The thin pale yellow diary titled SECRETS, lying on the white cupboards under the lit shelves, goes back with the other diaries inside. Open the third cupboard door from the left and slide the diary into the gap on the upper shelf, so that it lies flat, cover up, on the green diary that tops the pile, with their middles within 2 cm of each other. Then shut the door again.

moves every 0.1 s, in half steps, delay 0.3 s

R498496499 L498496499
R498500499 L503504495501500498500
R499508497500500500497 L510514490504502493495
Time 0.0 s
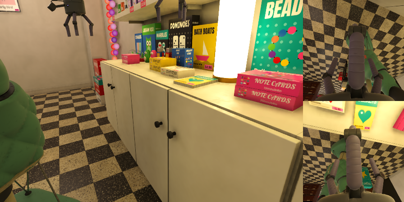C520 R521483419500600500595500470102e458409358 L417492456500600500595500470102e344407413

R499522493500502500500 L527534476509502487500
R501538489500504500495 L544556465515504481496
R503550486 L561574451517506473500
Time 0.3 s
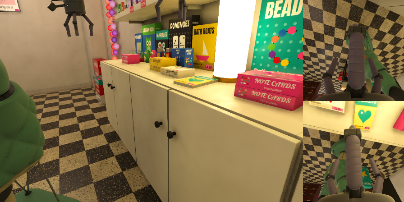C520 R521483419500600500595500470102e458409359 L417492456500600500595500470100e344407413

R506558485500506500500 L572588443516508466497
R506564485501506498497 L575590441511510458500
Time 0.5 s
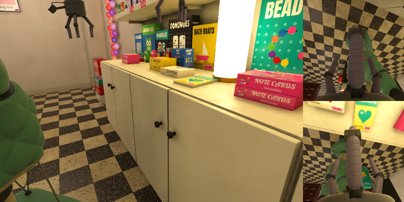C520 R521486418500600500595500469097e459409358 L420495454504600503595497469095e344407412

R507564483501506498495 L575588441505512453496
R507566483501506498500 L573586441500516450500
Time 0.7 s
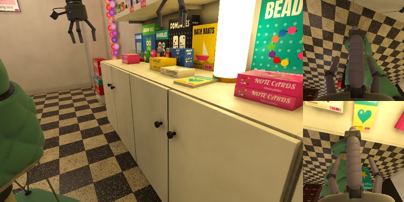C520 R521490417499600500595500468097e460410358 L425502450511599507594492467091e346408410

R507564483500506500500 L573584441498518449497
R508560486 L568580446501516455500
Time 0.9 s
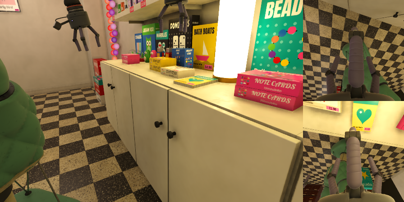C520 R522495416500600500594500466092e461411358 L431509446522597510592483464088e347409410

R507554488500504500500 L562574449506512460500
R507546490501504498497 L559568454509510466495e552538512
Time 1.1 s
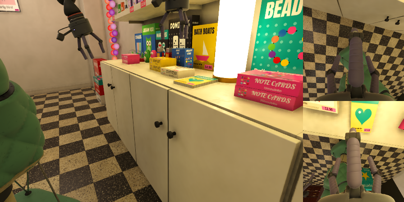C520 R523501415500600500594500465092e462412359 L437517441535593508587471461084e349411410

R509542491501504498500e512512502 L558572452515508467500e572536514
R511546492501504498500e519524510 L563578450520506468497e587548511
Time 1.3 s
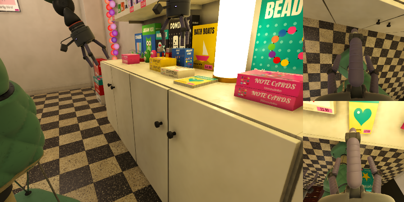C520 R524506414499600500593500464092e463414359 L443523437546588507581461457083e352414411

R515550494500504500500e525528513 L572588443524504468500
R520550497500506500500 L576592439529502468496
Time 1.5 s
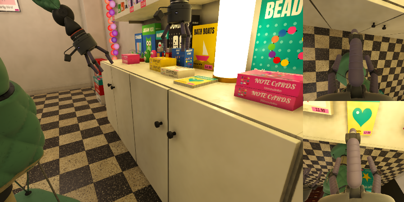C520 R525511413500600500593500462089e464415359 L449530432556583508575454453078e356417412

R522548496 L577594437532498470500
R526544498500506500500 L575592441538492473496
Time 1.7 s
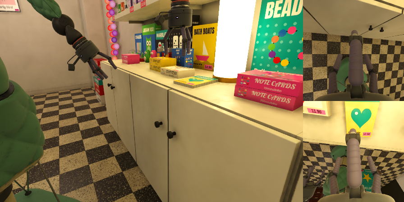C520 R526515413500600500592500461089e466417360 L455537428563577512570451449074e364421412

R525544500 L574594442541486474500
R526542503500504500500 L574594442541484474496
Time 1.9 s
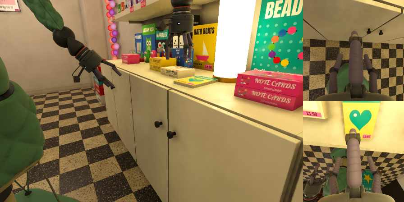C520 R527519413500600500592500460089e468419361 L460543425568572516567449446070e372428410

R521534502501504498500 L573596441538486473500
R515524501 L572594439535490469497
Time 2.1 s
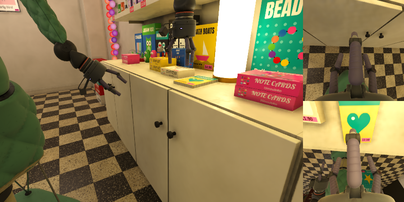C520 R529522413499600500591501459089e470422362 L466551420572565524564450442066e382437405

R509512500 L570592438531496467500
L570588438527500467500
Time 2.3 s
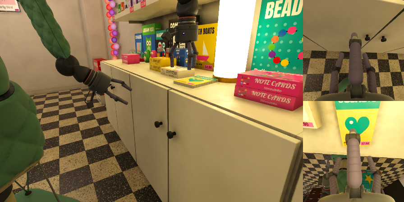C520 R532526413499600500591501458089e472425364 L472558416575557534564452439062e391448398

L558576447521504470500
L545558458515504476500
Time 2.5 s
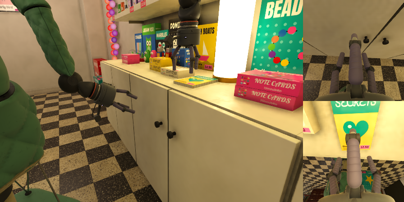C520 R533528413500600500590500457089e473426364 L478566411578547541562453437059e397460391

R498496499 L528536474510504485500
hold
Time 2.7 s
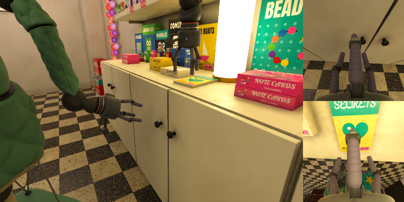C520 R534529413500600500590500457089e473426364 L484573406582537544557453433059e401473386

hold
hold
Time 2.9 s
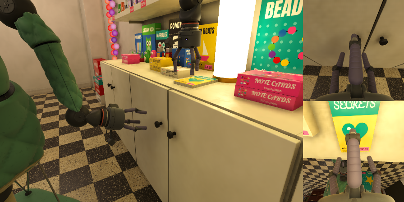C520 R534529413500600500590500457089e473426364 L488579403585529545553452430059e403481383

hold
hold
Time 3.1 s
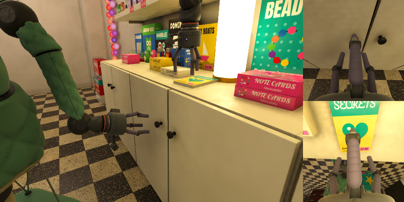C520 R534529413500600500590500457089e473426364 L489580402585528544552452430059e403483382

hold
L498496499
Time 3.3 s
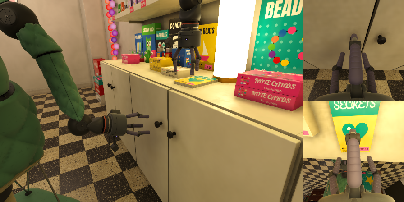C520 R534529413500600500590500457089e473426364 L489580402585528544552452429059e403483382

R496492498 L498494499
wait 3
L498496499
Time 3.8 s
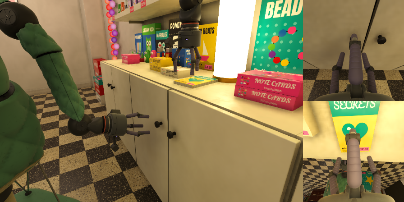C520 R534529413500600500590500457089e473426364 L489580402585528544552452429059e403483382

hold
hold
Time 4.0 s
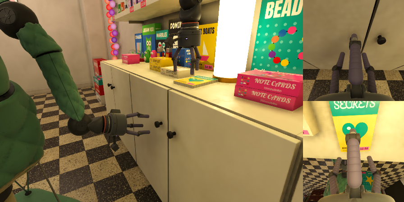C520 R534529413500600500590500457089e473426364 L489580402585528544552452429059e403482382

R504500505 L502498501500500500497
R513506509 L509500505500500500494
R531516519 L519504510
R546524525 L530506516500500500490
R553530529 L537508520
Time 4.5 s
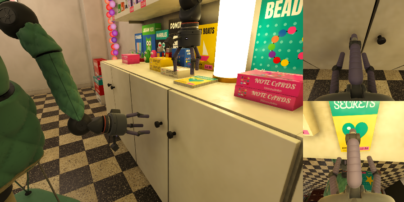C520 R534529413500600500590500457089e473427365 L489580402585528544552452429059e403483383

R551532528 L543510521500500500491
R537534520 L543510521
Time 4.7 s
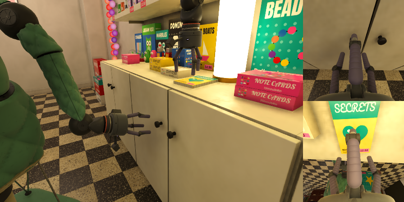C520 R536530415500600500590500457089e476430367 L491580403585528544552452429058e403484383

R524532511 L539510521
R510526503 L530508516
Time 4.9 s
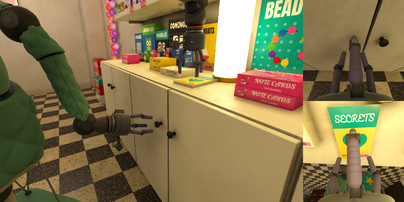C520 R541533417500600500590500457089e478436370 L494581405585528544552452430047e403487384

R502518501 L523504512
R500510500
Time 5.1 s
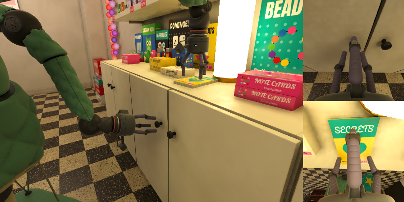C520 R544536419499600500590501457089e480439371 L498583406585528544552452429046e404490384

R498510499500500500500
R498510499500500500497
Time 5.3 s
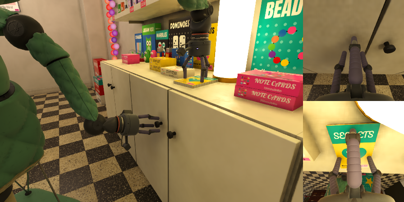C520 R545538419500600500590500457089e481440372 L501583408585528544552452430046e404492385

R498510499500500500508 L500496500500500500460
L500498500500500500460
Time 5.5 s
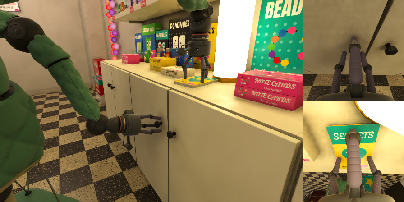C520 R545538419500600500590500457090e481441372 L501584408585528544552452429046e404492385

L498496499500500500460
R498510499500500500490
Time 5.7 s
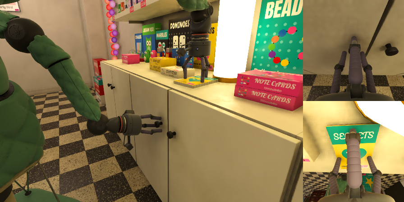C520 R545538419500600500590500457090e481441372 L502584408585528544552452429046e404492385

hold
R496510498500500500490 L500498500501500498465
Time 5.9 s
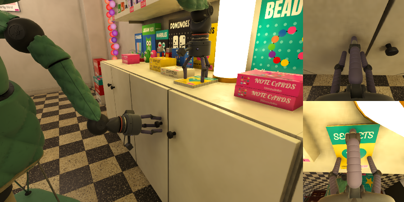C520 R545538419500600500590500457088e481441372 L502584409585528544552452429046e404492385

L498502499500500500500
hold
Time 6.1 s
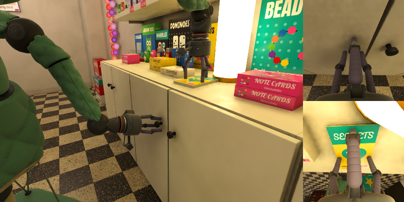C520 R545538419500600500590500457088e481441372 L502583409585528544552452429028e404492385

R496512498500500500505
hold
